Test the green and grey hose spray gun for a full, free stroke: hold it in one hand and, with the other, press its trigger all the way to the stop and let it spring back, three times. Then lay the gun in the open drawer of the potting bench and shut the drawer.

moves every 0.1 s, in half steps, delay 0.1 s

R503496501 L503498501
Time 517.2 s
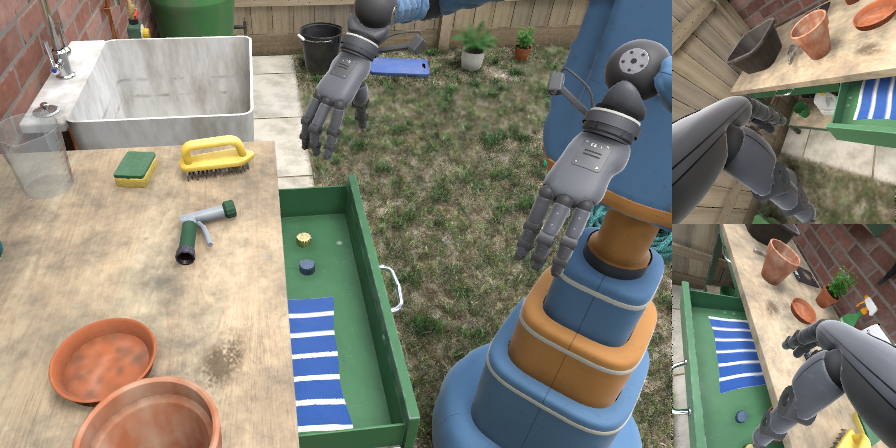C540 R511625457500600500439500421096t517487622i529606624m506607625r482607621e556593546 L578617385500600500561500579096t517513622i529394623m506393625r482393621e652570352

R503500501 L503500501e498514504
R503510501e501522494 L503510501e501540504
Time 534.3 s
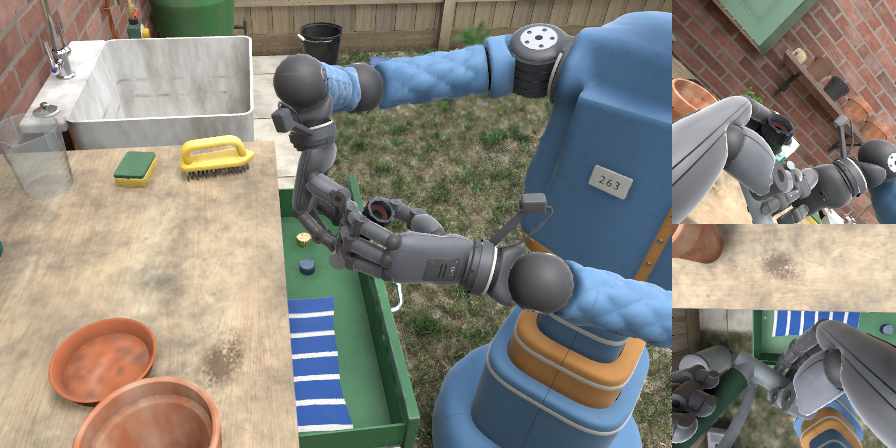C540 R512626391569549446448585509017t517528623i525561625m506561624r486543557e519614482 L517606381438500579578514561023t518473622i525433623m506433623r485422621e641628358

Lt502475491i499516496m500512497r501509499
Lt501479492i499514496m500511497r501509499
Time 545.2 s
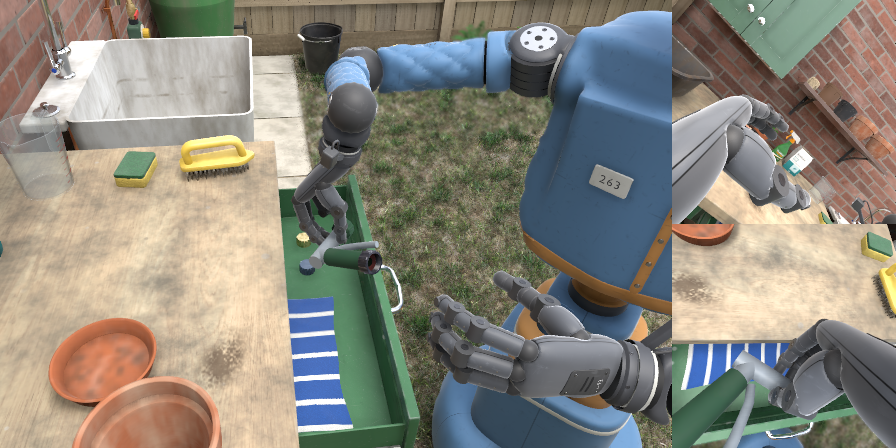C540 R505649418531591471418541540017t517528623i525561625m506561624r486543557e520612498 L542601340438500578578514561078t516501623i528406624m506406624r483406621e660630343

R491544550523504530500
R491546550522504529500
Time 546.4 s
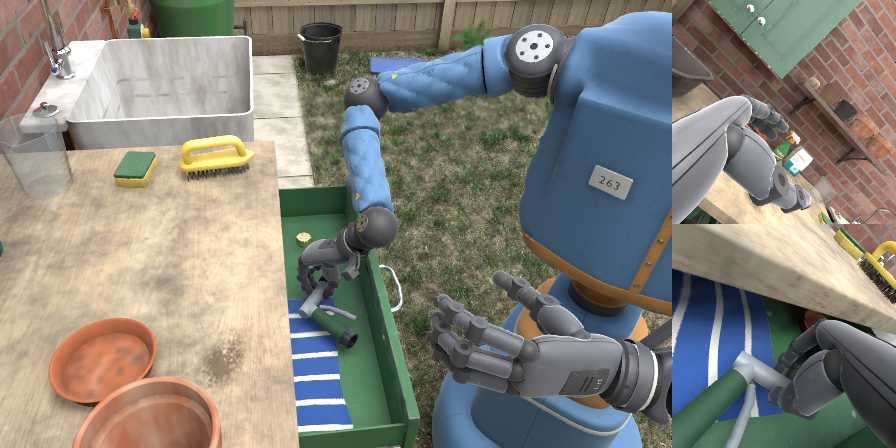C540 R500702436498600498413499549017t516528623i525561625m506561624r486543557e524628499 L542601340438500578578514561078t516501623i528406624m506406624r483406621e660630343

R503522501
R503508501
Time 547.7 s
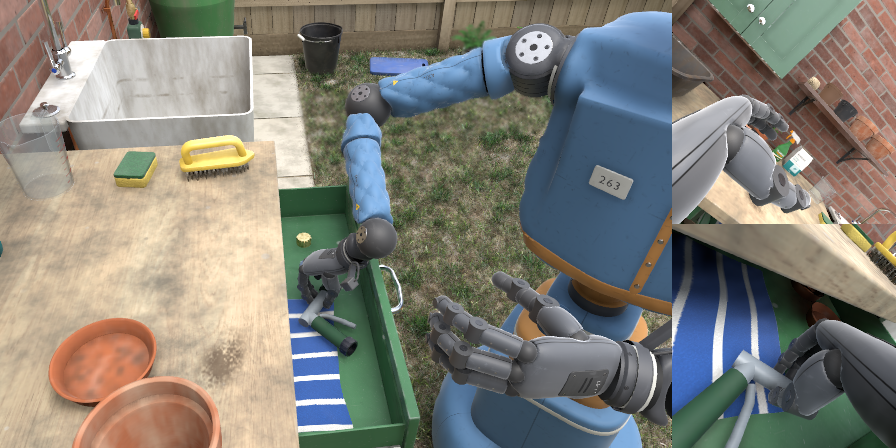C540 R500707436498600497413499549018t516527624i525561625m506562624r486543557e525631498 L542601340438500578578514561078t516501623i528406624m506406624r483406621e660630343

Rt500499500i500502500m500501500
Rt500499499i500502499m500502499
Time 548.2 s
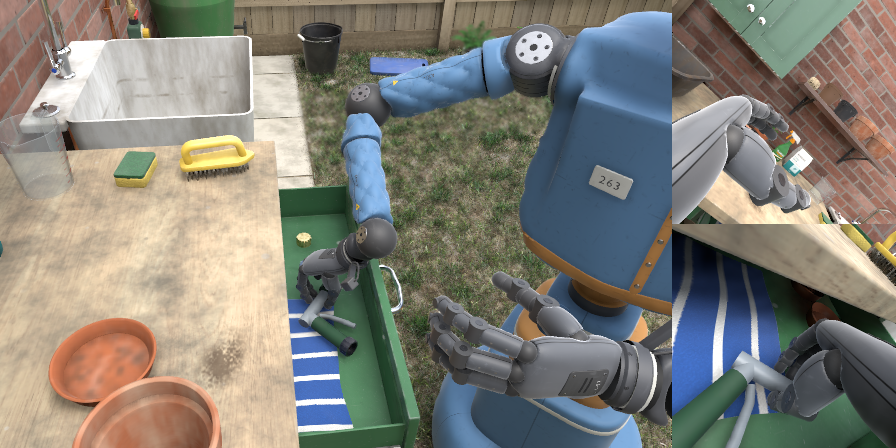C540 R500707436498600497413499549024t516524624i525565625m506565624r486543557e525631498 L542601340438500578578514561078t516501623i528406624m506406624r483406621e660630343

Ri501512500r500497507
Rt500495500r500498506
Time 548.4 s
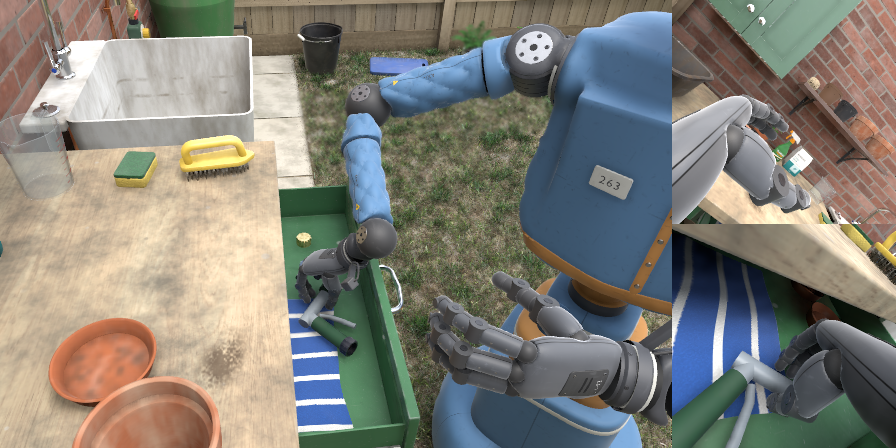C540 R500707436498600497413499549034t516520624i526570625m506571624r487542559e525631498 L542601340438500578578514561078t516501623i528406624m506406624r483406621e660630343

Rm500503501r500499504
Rr500500503
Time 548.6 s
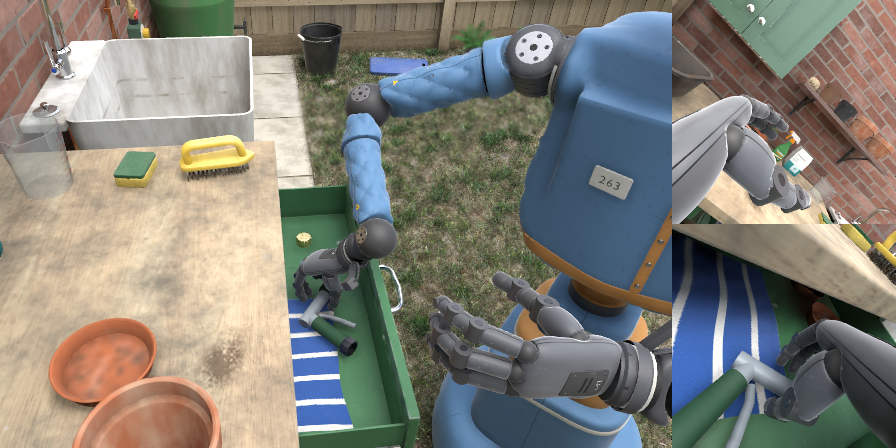C540 R500707436498600497413499549046t517515624i526577625m506577624r487540564e525631498 L542601340438500578578514561078t516501623i528406624m506406624r483406621e660630343

hold
Rt500501500
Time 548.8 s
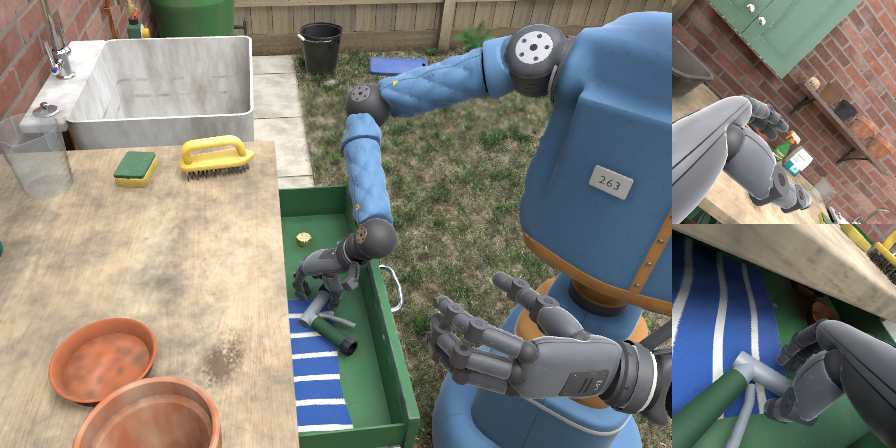C540 R500707436498600497413499549046t517516624i526578625m506578625r487540566e525631498 L542601340438500578578514561078t516501623i528406624m506406624r483406621e660630343

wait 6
R506468501t500495500i500505500m500504500
R508436502t500490500i501510500m500510500e490472507
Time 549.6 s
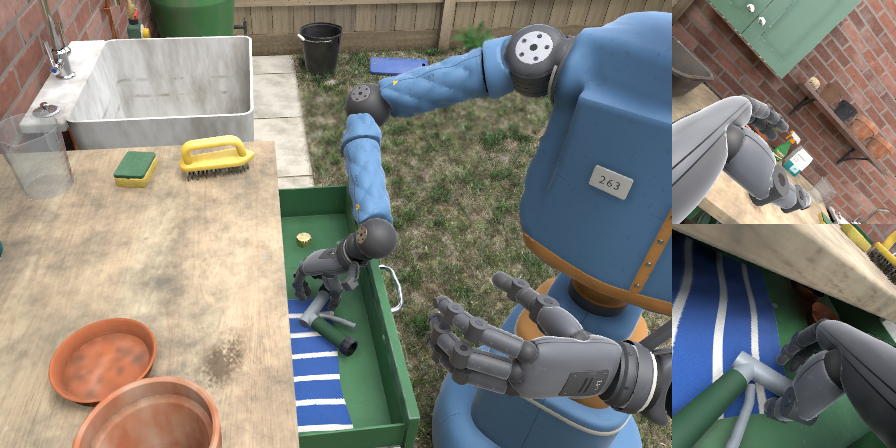C540 R500706436498600497413499549046t517516624i526578625m506578625r487540566e525630499 L542601340438500578578514561078t516501623i528406624m506406624r483406621e660630343

R511412502t500487500i501512500m500512500e488462508
R514400503502500499500
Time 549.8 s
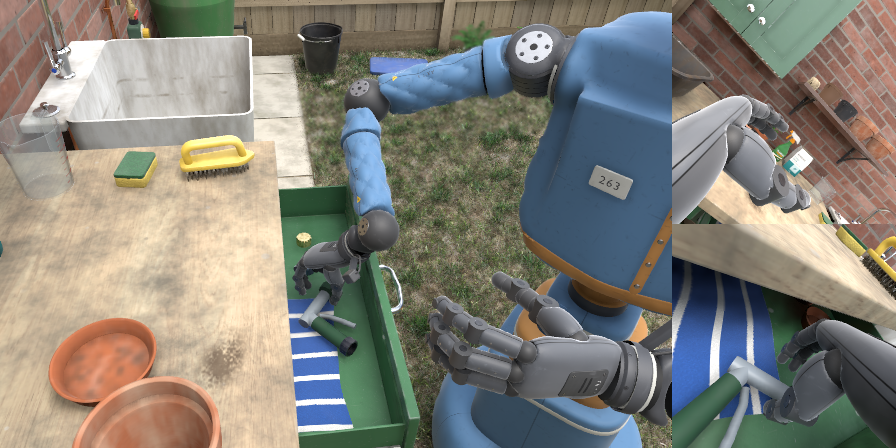C540 R501700436497600497413499549054t517512624i527582625m506582625r487540566e524628500 L542601340438500578578514561078t516501623i528406624m506406624r483406621e660630343

R516394501t500495500
R516392501
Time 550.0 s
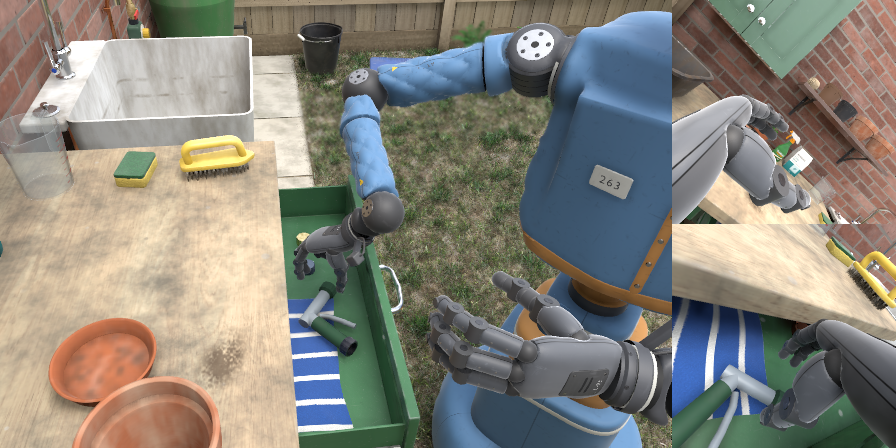C540 R503687436498600497413499549070t517503624i527590625m506590625r487540566e522622502 L542601340438500578578514561078t516501623i528406624m506406624r483406621e660630343

R517392500
R525400497501498502500e491470494
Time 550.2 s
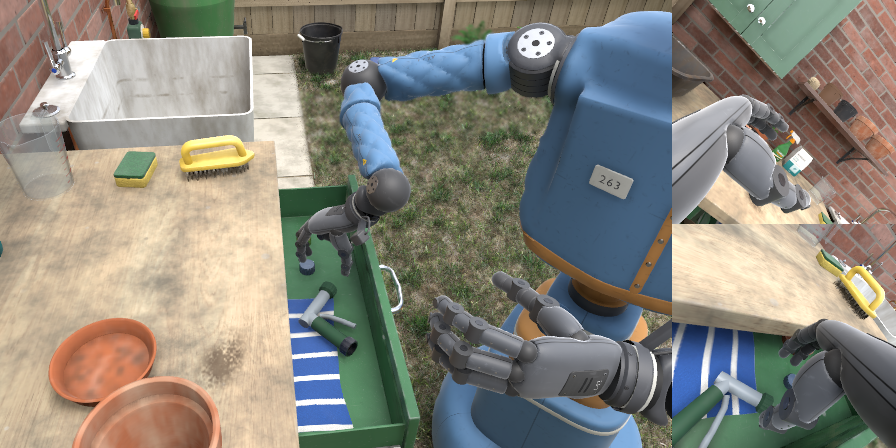C540 R504678436498600497413499549071t516502624i528590625m506590625r487540566e522620503 L542601340438500578578514561078t516501623i528406624m506406624r483406621e660630343

R540430487503492505500e486460476
R553460478506486508500e483448458
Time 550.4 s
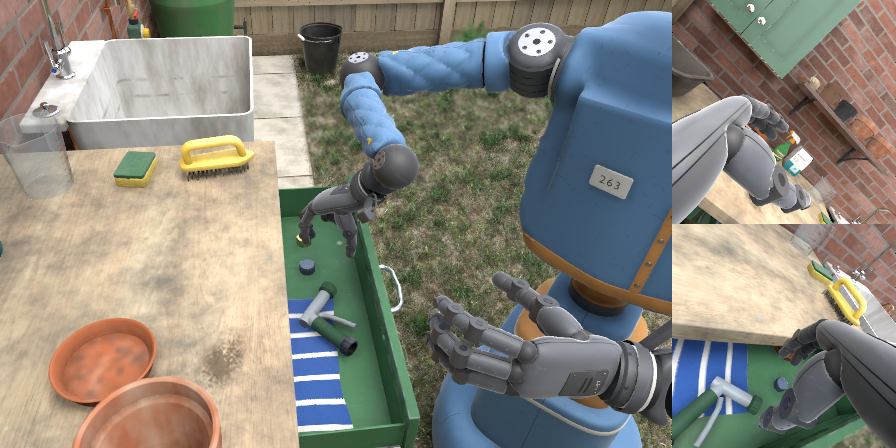C540 R506667436497600498413499548072t516502624i528590625m506591625r487540566e521617503 L542601340438500578578514561078t516501623i528406624m506406624r483406621e659630343

R560476474507484510500e484442445
R574490466508478512500e487440421
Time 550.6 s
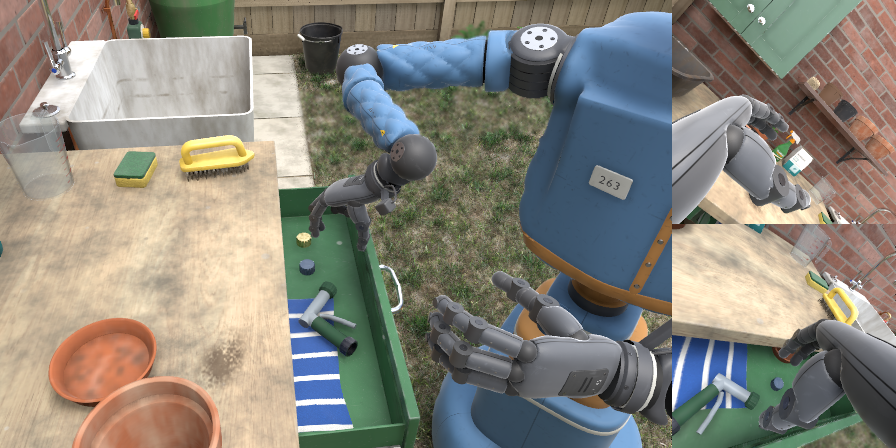C540 R511662434494600499410495544072t516502624i528590625m506591625r487540566e519611499 L542601340438500578578514561078t516501623i528406624m506406624r483406621e660630343

R588504459510474515500e492440389
R596512456511472516500i500501500e504442364
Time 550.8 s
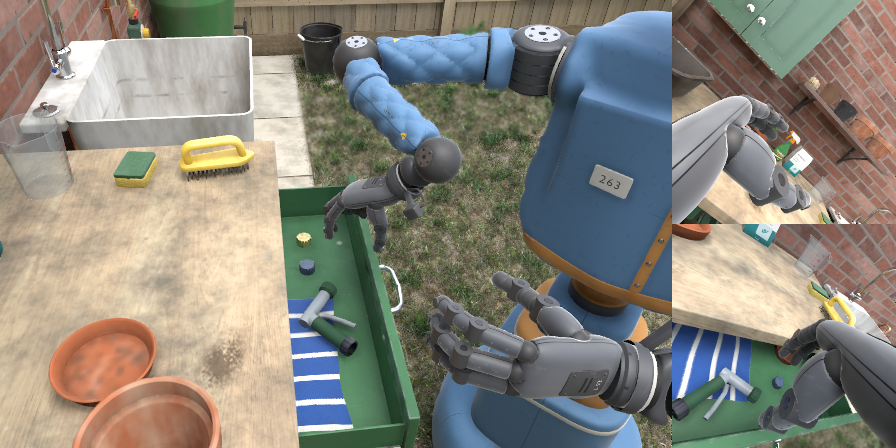C540 R522662429488599502407488534072t516502624i528590625m506591625r487540566e518601484 L542601340438500578578514561078t516501623i528406624m506406624r483406621e659630343

R599512456512470518500e523448346
R599512456511470516500e540454344
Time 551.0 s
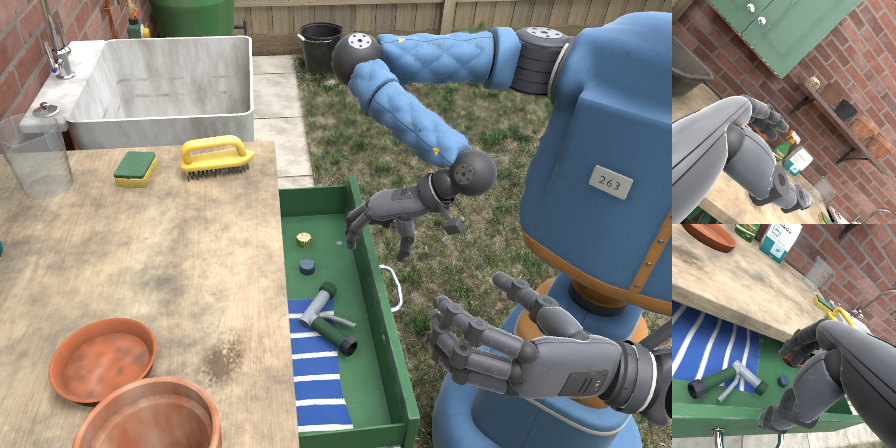C540 R532663424481598505405480522072t516502624i528591625m506591625r487540566e520595467 L542601340438500578578514561078t516501623i528406624m506406624r483406621e659630343

R597514458511470516500e560468344
R594522457510470518500e580484348
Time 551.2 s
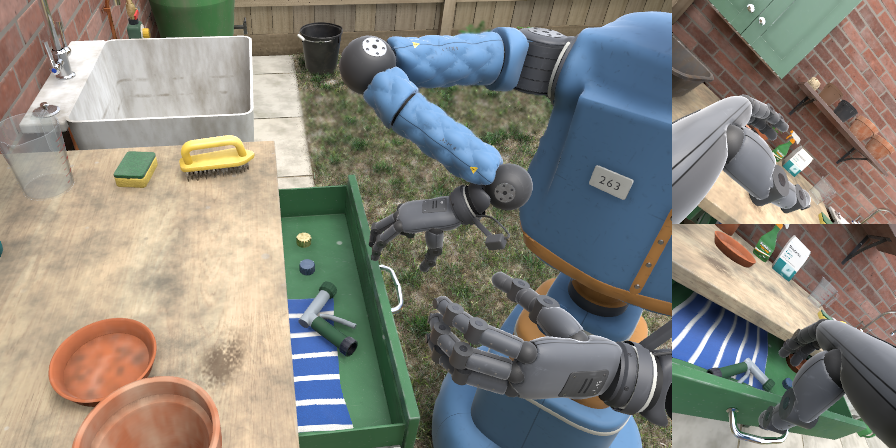C540 R542665419473596506404473510072t516502624i528591625m506591625r487540566e526591450 L542601340438500578578514561078t516501623i528406624m506406624r483406621e659630344

R587534457510472518500e589500361
R560558464509476513500e573532401
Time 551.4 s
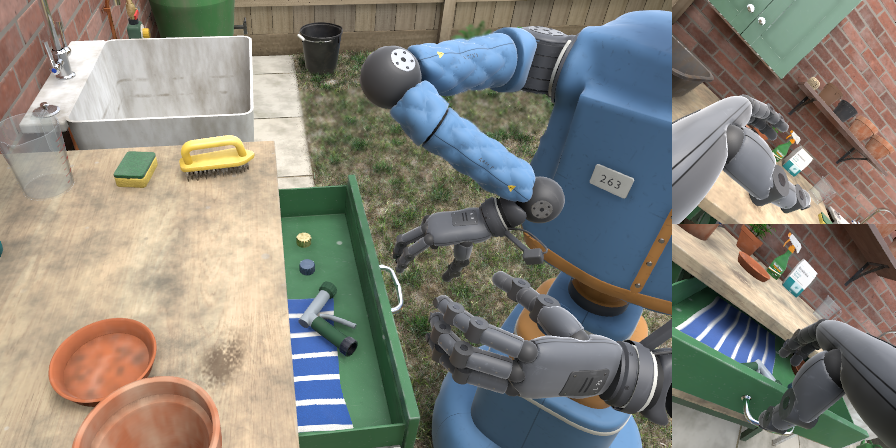C540 R549667416467594506406467501072t516502624i528591625m506591625r487540566e531591441 L542601340438500578578514561078t516501623i528406624m506406624r483406621e660630344

R527586472506482508500e548560443
R507598478503486505500e525578473
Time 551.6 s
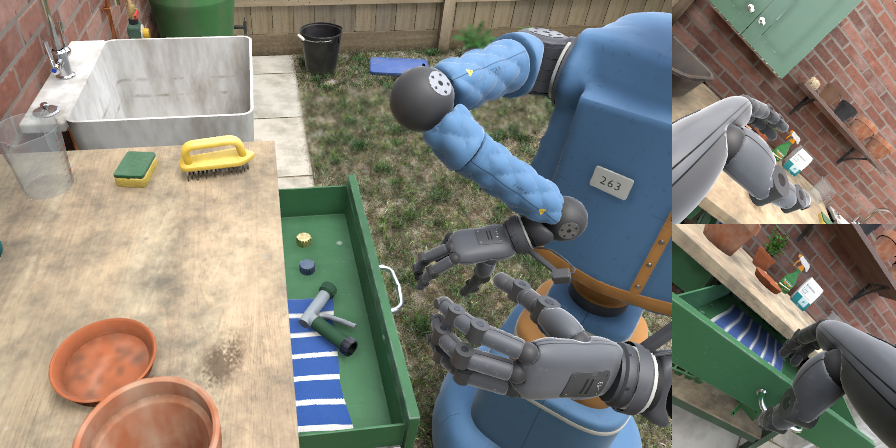C540 R556673411461592507408462491072t516502624i528591625m506591625r487540566e540594429 L542601340438500578578514561078t516501623i528406624m506406624r483406621e660630343

R501602480503488505500e511598495
R499602481503488505500e506610513
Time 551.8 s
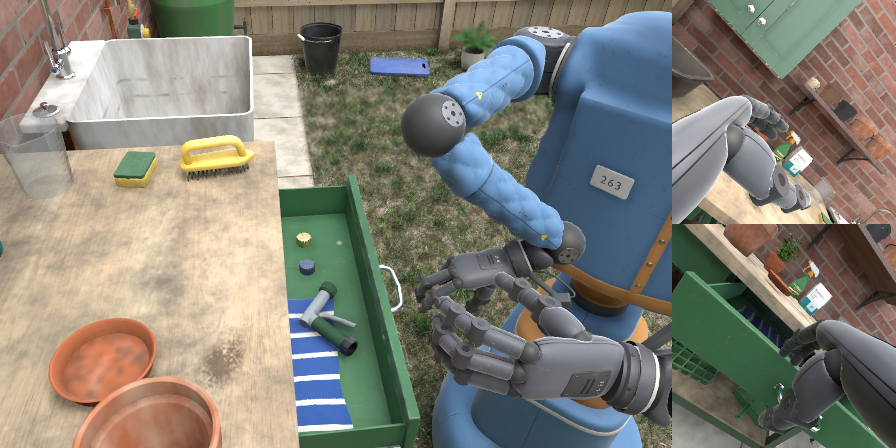C540 R557684408459591506410460486072t517502624i528591625m506591625r487540566e544603425 L542601340438500578578514561078t516501623i528406624m506406624r483406621e660630343

R495596482503488505500e504606524
R477570487501492504500e491574533
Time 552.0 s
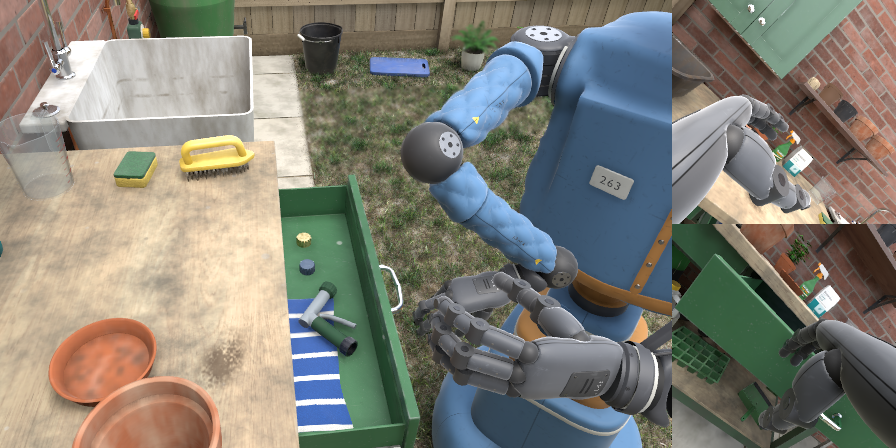C540 R556699405456590506412458480072t517502624i528591625m506591625r487540566e545621428 L542601340438500578578514561078t516501623i528406624m506406624r483406621e660630343

R454538490501496504500e477540540
R433516490499498506500e471506535
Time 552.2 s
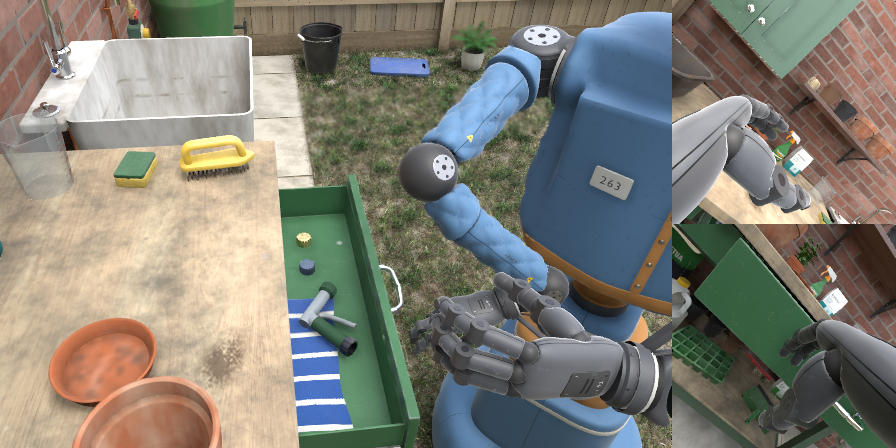C540 R554705404454589505413457478072t517502624i528591625m506591625r487540566e544624429 L542601340438500578578514561078t516501623i528406624m506406624r483406621e660630343

R421506491498498508500e474492525
R411502491499500513500e472502534
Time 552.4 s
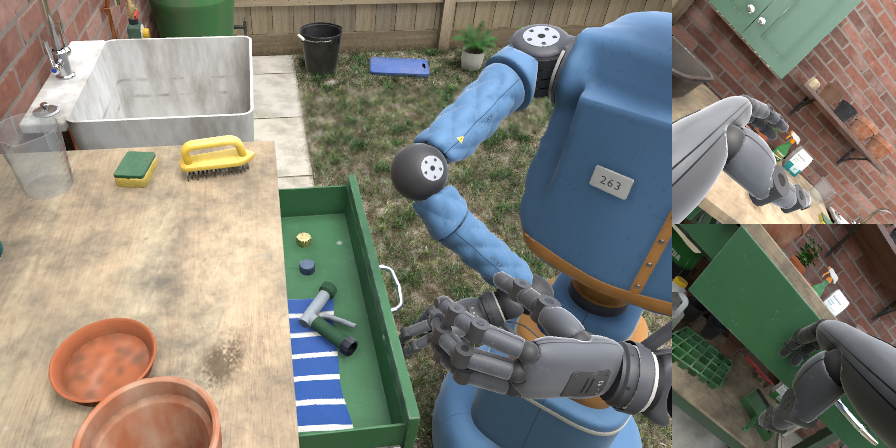C540 R547707403453588505414455477070t517502624i528591625m506587625r487540566e541625433 L542601340438500578578514561078t516501623i528406624m506406624r483406621e660630343

R397506488500502514500m500509500e467518552
R397506488499500516500m500511500e471524554
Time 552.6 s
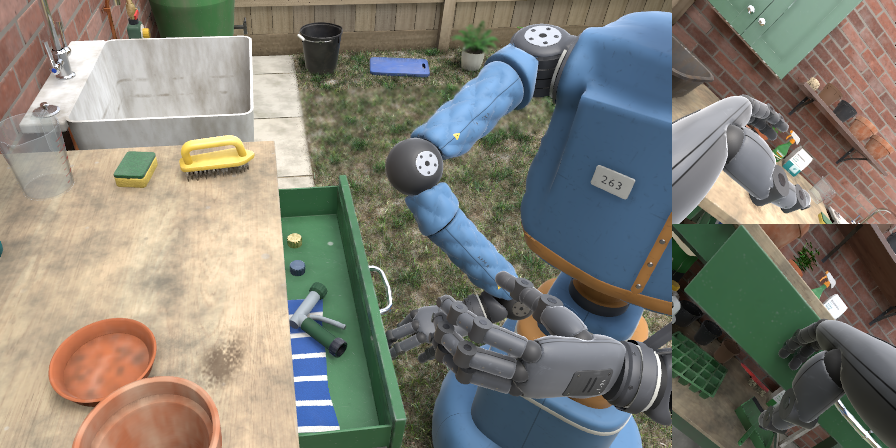C540 R536708401447585505417449477068t517502624i527590625m506584625r487540566e537627439 L542601340438500578578514561078t516501623i528406624m506406624r483406621e659630343

R401504490499500516500m500511500e478522546
R403502489499500516500i500501499m500511499e483524543
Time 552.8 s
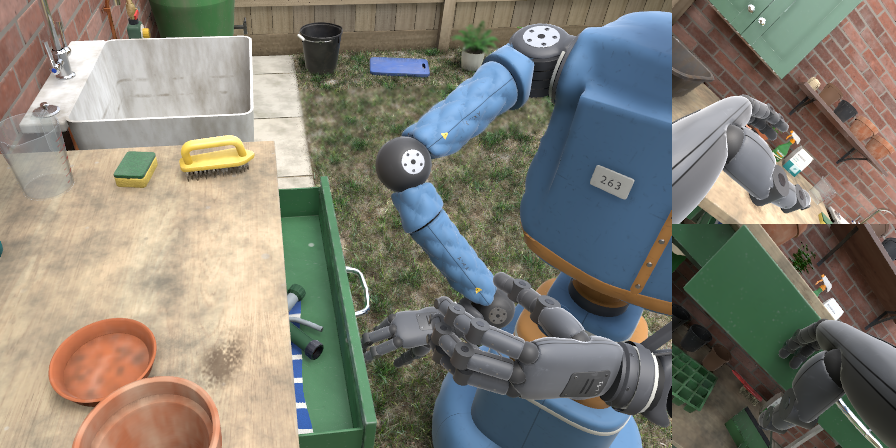C540 R528708400443582505419445477069t517502624i528590625m506586625r487540566e536629442 L542601340438500578578514561078t516501623i528406624m506406624r483406621e659630344

R403500489498500518500m500511499e490524538
R401500490498500518500i500502499m500511499e495526532
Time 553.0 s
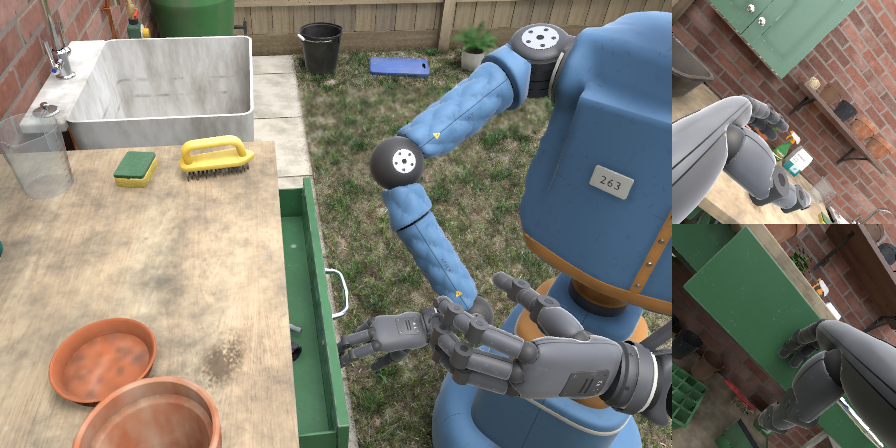C540 R517709399438578505423441477070t517502624i527590625m506587625r487540566e534631447 L542601340438500578578514561078t516501623i528406624m506406624r483406621e659630343

R401500490497500517500e501520519
R411498491497500514500i500502500m500510500
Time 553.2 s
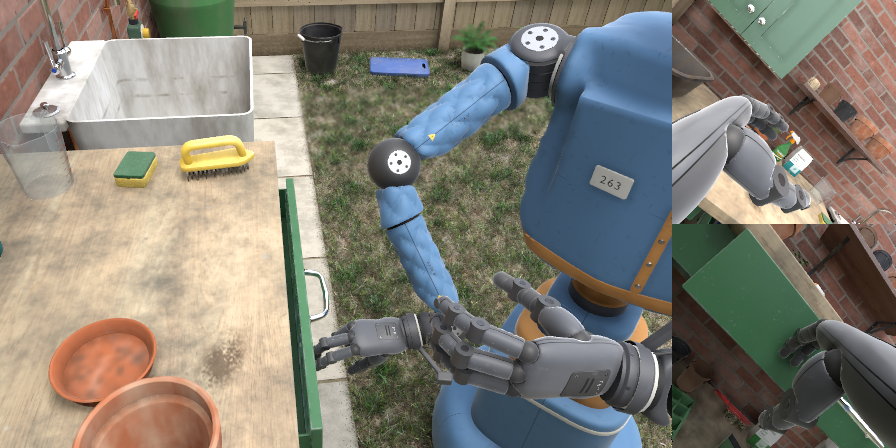C540 R507710398433574505427435477071t517502624i528590624m506589624r487540566e534634450 L542601340438500578578514561078t516501623i528406624m506406624r483406621e660630343

R424496492498500511500m500509500
R445496494e502514511
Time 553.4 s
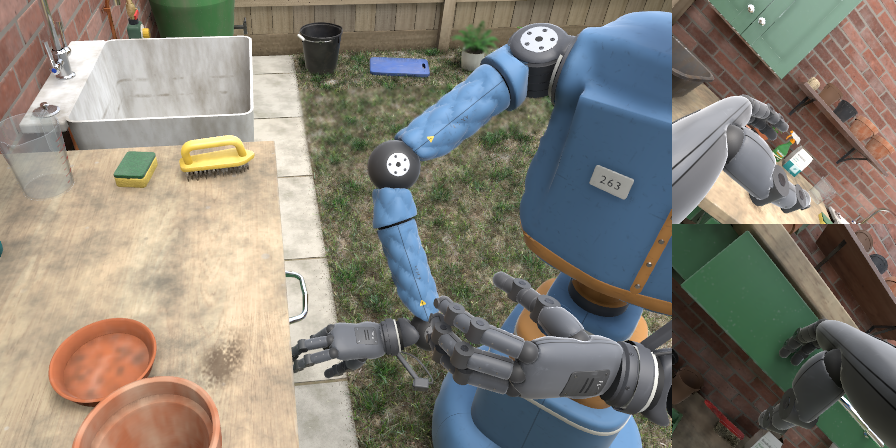C540 R497710397429570504431431477072t517502624i528591624m506592624r487540566e534636451 L542601340438500578578514561078t516501623i528406624m506406624r483406621e660630343

R461494496m500507500
R467496498498500501500
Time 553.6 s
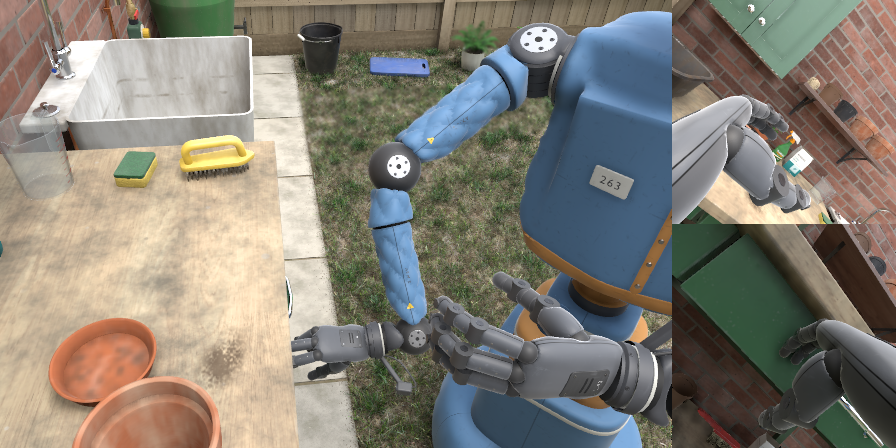C540 R491710396427568504433430477074t517502624i528591624m506593624r487540566e535637452 L542601340438500578578514561078t516501623i528406624m506406624r483406621e660630343

R472494498i500499500m500504500
R486496500m500499501
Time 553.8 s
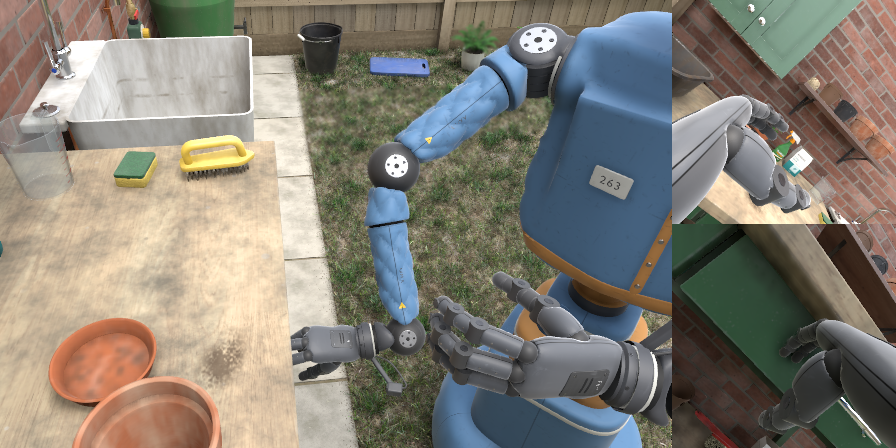C540 R487710395427568504433429478075t517502624i528592624m506596624r487540566e534638452 L542601340438500578578514561078t516501623i528406624m506406624r483406621e660630343

R488500501m500501501
R491502501
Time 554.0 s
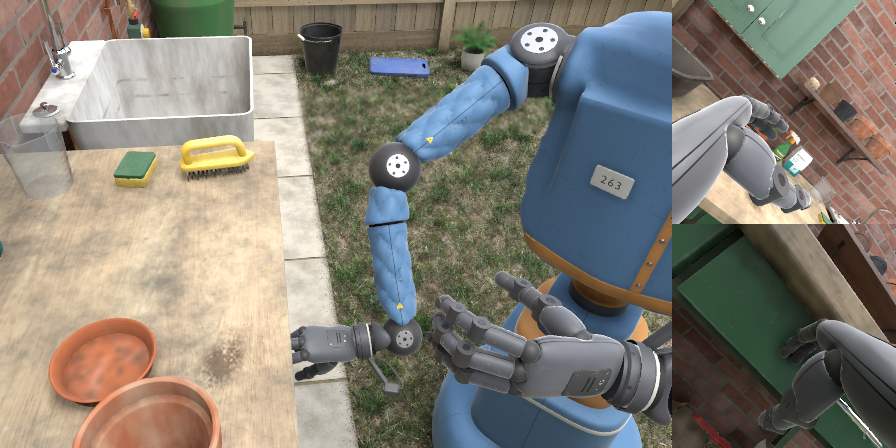C540 R486710395426567503434428478072t517502624i528590624m506592624r487540566e535638452 L542601340438500578578514561078t516501623i528406624m506406624r483406621e660630343

hold
R495502503t500501500m500501501
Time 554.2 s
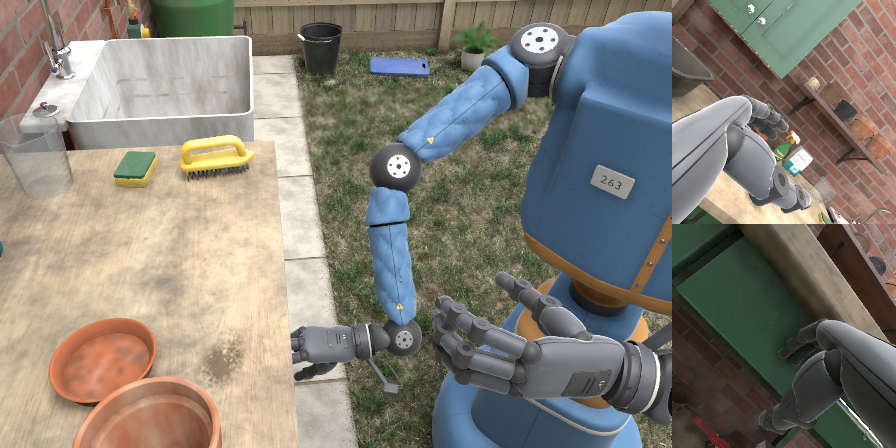C540 R486710395426567503434428478071t517502624i527589624m506591624r487540566e535638452 L542601340438500578578514561078t516501623i528406624m506406624r483406621e659630344

R513502505
R535500508
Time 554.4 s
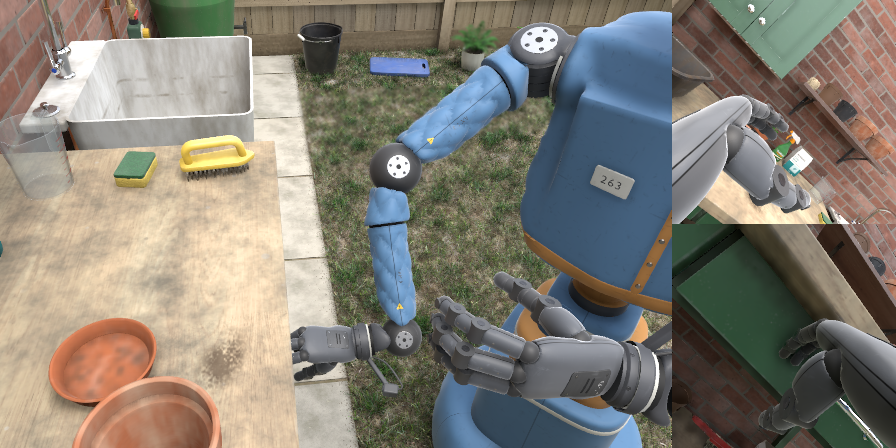C540 R486710395426567503434428478071t517502624i527589624m506591624r487540566e535638452 L542601340438500578578514561078t516501623i528406624m506406624r483406621e659630344

R563498510m500499500
R583496511
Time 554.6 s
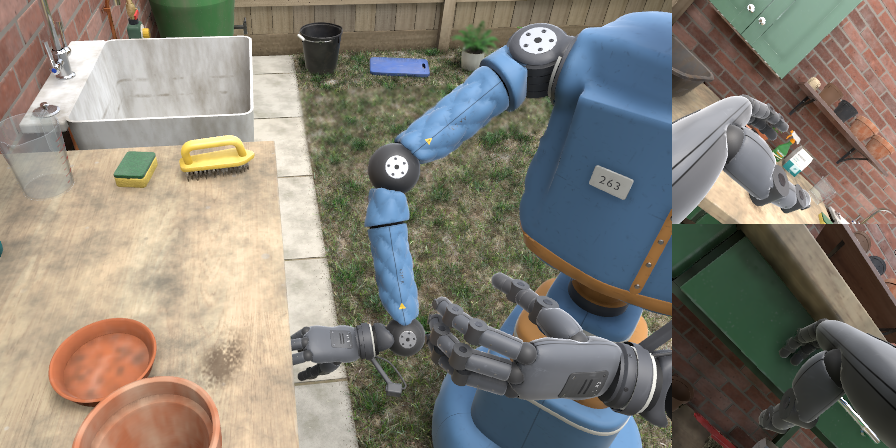C540 R489710396426568503433429478072t517503624i528590624m506592625r487540566e535638453 L542601340438500578578514561078t516501623i528406624m506406624r483406621e659630343

R587496510m500498500e510508490
R582496509e513508487
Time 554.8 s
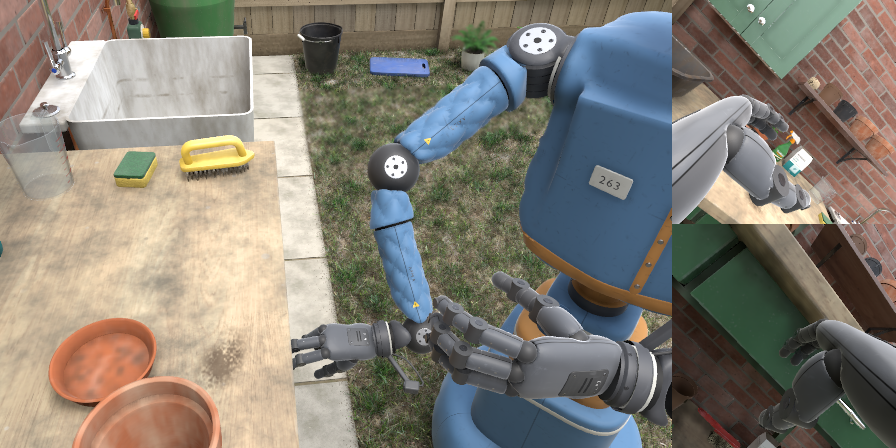C540 R500710397427568503433429478071t517503624i528590624m506591625r487540566e535639453 L542601340438500578578514561078t516501623i528406624m506406624r483406621e660630343

R566496508e512510489
R549498508e510510493
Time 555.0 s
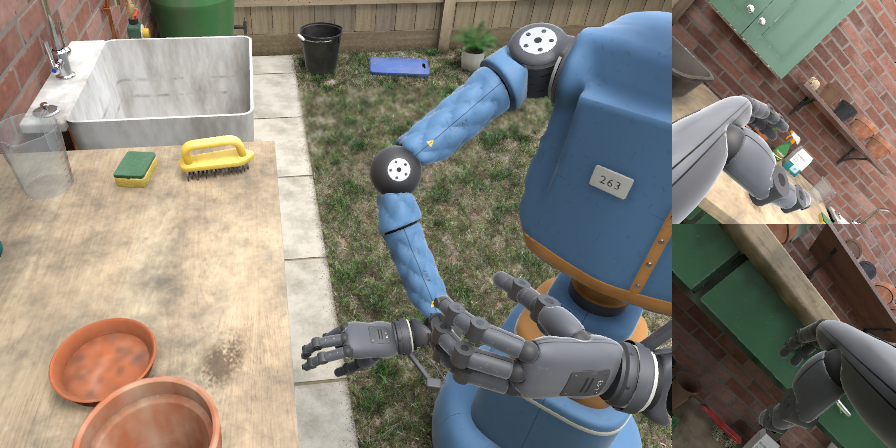C540 R507710398427568503433429478071t517503624i528590624m506590625r487540566e536639452 L542601340438500578578514561078t516501623i528406624m506406624r483406621e660630343

R528498505
hold
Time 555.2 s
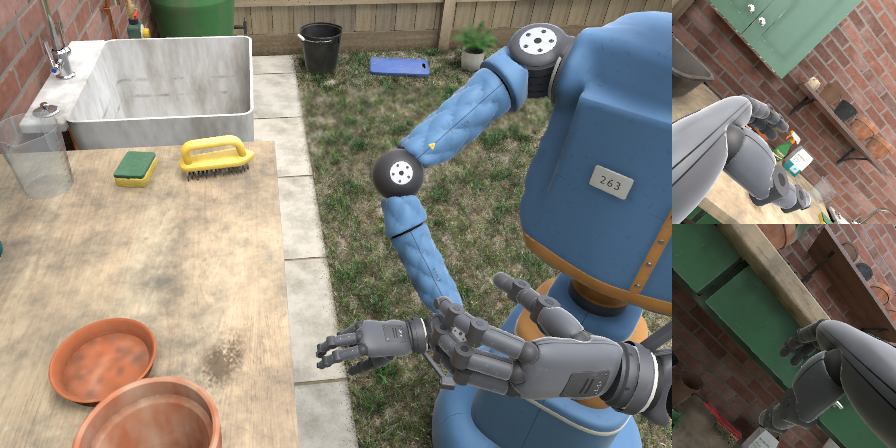C540 R512710399427568503433429478071t517503624i528590624m506590625r487540566e537641451 L542601340438500578578514561078t516501623i528406624m506406624r483406621e660630343

hold
hold
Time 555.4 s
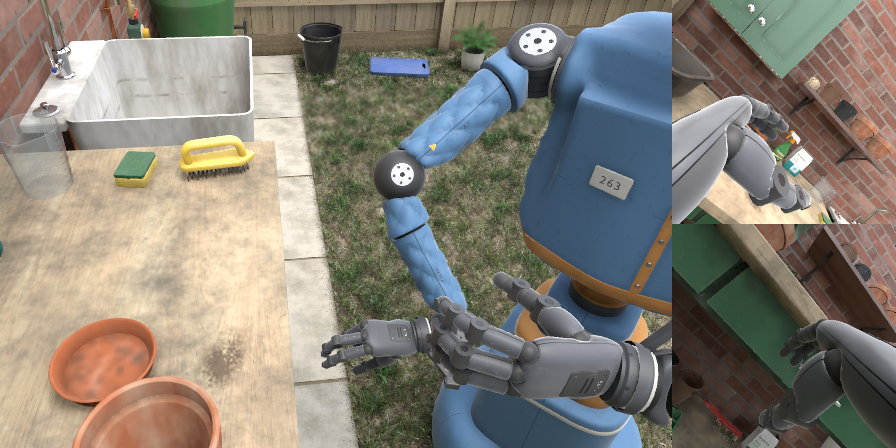C540 R513710399427568503433429478071t517503624i528590624m506590625r487540566e537641451 L542601340438500578578514561078t516501623i528406624m506406624r483406621e660630343

hold
hold
R500498500
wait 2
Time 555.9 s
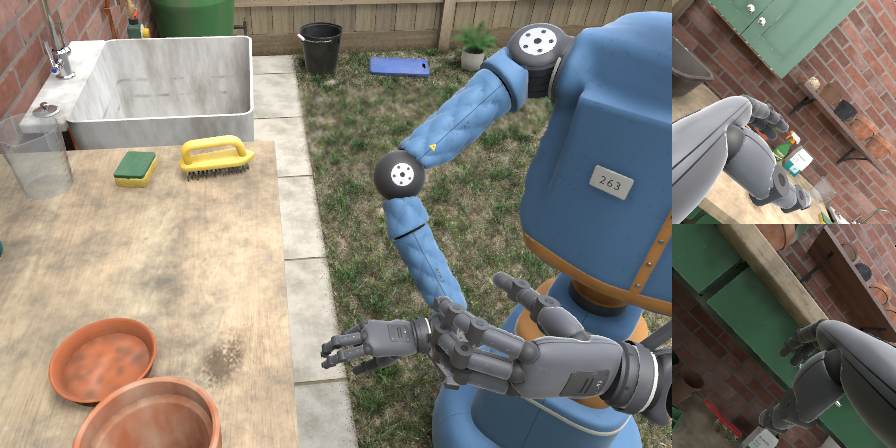C540 R513710399427568503433429478071t517503624i528590624m506590625r487540566e537641451 L542601340438500578578514561078t516501623i528406624m506406624r483406621e660630343

hold
hold
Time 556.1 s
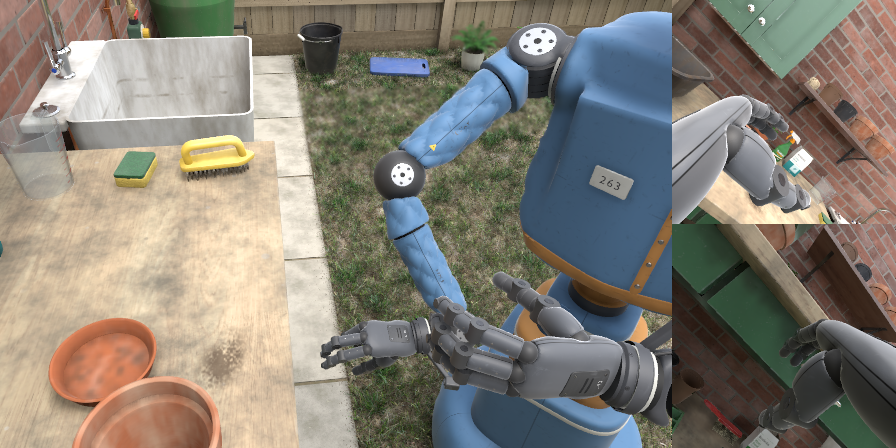C540 R513710399427568503433429478071t517503624i528590624m506590625r487540566e537641451 L542601340438500578578514561078t516501623i528406624m506406624r483406621e660630343

hold
hold
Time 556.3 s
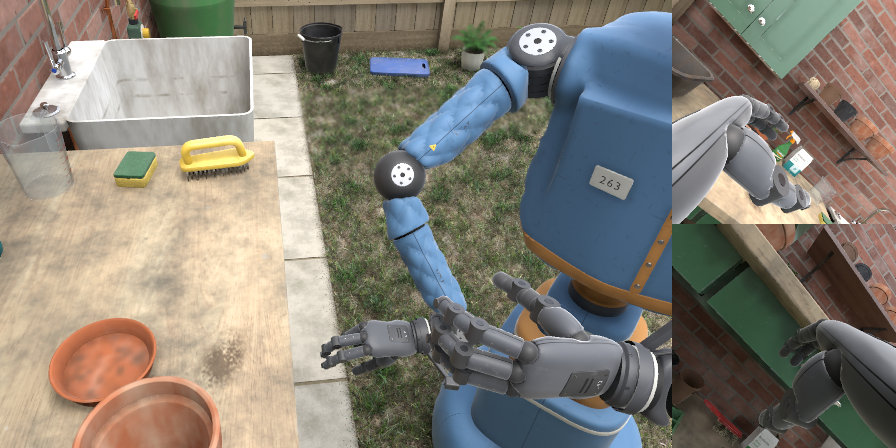C540 R513710399427568503433429478071t517503624i528590624m506590625r487540566e537641451 L542601340438500578578514561078t516501623i528406624m506406624r483406621e660630343

hold
hold
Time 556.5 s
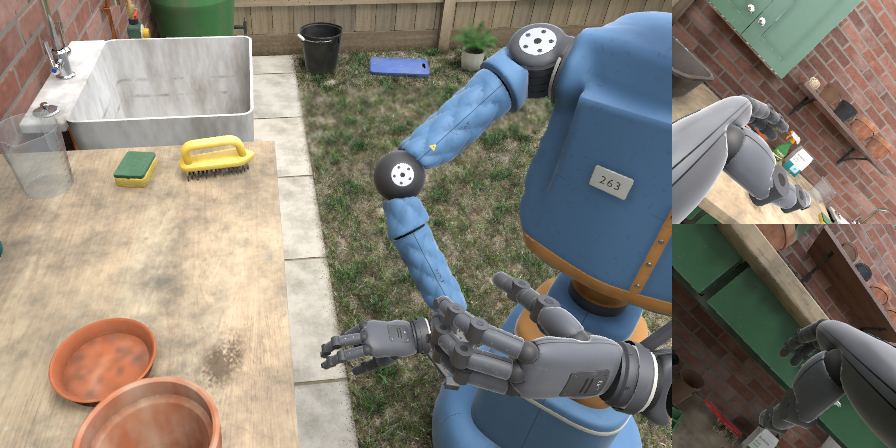C540 R513710399427568503433429478071t517503624i528590624m506590625r487540566e537641451 L542601340438500578578514561078t516501623i528406624m506406624r483406621e660630343

hold
hold
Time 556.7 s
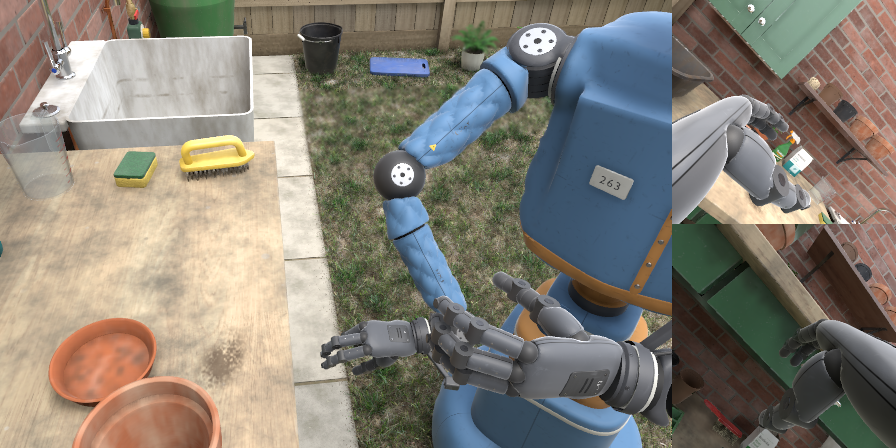C540 R513710399427568503433429478071t517503624i528590624m506590625r487540566e537641451 L542601340438500578578514561078t516501623i528406624m506406624r483406621e660630343

done
